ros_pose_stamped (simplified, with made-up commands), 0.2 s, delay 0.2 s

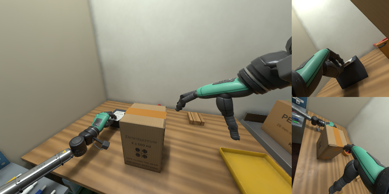R 404 -151 263, 4 4 -100, 74 67 6, 96, tips 15 -28 114, 21 121 115, 4 122 116, -13 122 112, -29 118 91. L 656 208 82, 81 -19 -56, -54 15 -83, 0, tips 15 -43 122, 24 -55 125, 2 -55 125, -10 -40 64, -22 -39 57. Base. Head 1 13. Camera 174 1 438, 92 2 -40, 2 -100 0
right_pose: {position: {x: 0.4041, y: -0.1514, z: 0.2633}, orientation: {x: 0.408, y: 0.912, z: 0.026, w: 0.012}}
right_gripper: {position: 0.0960}
right_thumb: {thumb_x: 0.0151, thumb_y: -0.0276, thumb_z: 0.1143}
right_index: {index_x: 0.0210, index_y: 0.1210, index_z: 0.1146}
right_middle: {middle_x: 0.0038, middle_y: 0.1219, middle_z: 0.1159}
right_ring: {ring_x: -0.0126, ring_y: 0.1217, ring_z: 0.1123}
right_little: {little_x: -0.0286, little_y: 0.1183, little_z: 0.0910}
left_pose: {position: {x: 0.6557, y: 0.2082, z: 0.0819}, orientation: {x: -0.542, y: 0.698, z: -0.364, w: 0.294}}
left_gripper: {position: 0.0000}
left_thumb: {thumb_x: 0.0150, thumb_y: -0.0432, thumb_z: 0.1223}
left_index: {index_x: 0.0243, index_y: -0.0547, index_z: 0.1253}
left_middle: {middle_x: 0.0022, middle_y: -0.0551, middle_z: 0.1249}
left_ring: {ring_x: -0.0100, ring_y: -0.0401, ring_z: 0.0636}
left_little: {little_x: -0.0215, little_y: -0.0395, little_z: 0.0574}
base: {forward: 0.0000, left: 0.0000, turn_left: 0.000}
head: {pan: 0.020, tilt: 0.235}

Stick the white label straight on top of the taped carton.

right_pose: {position: {x: 0.4042, y: -0.1510, z: 0.2634}, orientation: {x: 0.408, y: 0.912, z: 0.026, w: 0.012}}
right_thumb: {thumb_x: 0.0146, thumb_y: -0.0285, thumb_z: 0.1138}
right_index: {index_x: 0.0210, index_y: 0.1216, index_z: 0.1141}
right_middle: {middle_x: 0.0037, middle_y: 0.1222, middle_z: 0.1157}
right_ring: {ring_x: -0.0126, ring_y: 0.1216, ring_z: 0.1124}
right_little: {little_x: -0.0287, little_y: 0.1185, little_z: 0.0908}
left_pose: {position: {x: 0.6549, y: 0.2088, z: 0.0783}, orientation: {x: -0.543, y: 0.699, z: -0.362, w: 0.292}}
left_thumb: {thumb_x: 0.0183, thumb_y: -0.0662, thumb_z: 0.1112}
left_index: {index_x: 0.0204, index_y: -0.0391, index_z: 0.1183}
left_middle: {middle_x: 0.0053, middle_y: -0.0388, middle_z: 0.1158}
left_ring: {ring_x: -0.0099, ring_y: -0.0401, ring_z: 0.0602}
left_little: {little_x: -0.0207, little_y: -0.0400, little_z: 0.0546}
base: {forward: -0.0001, left: 0.0001, turn_left: 0.000}
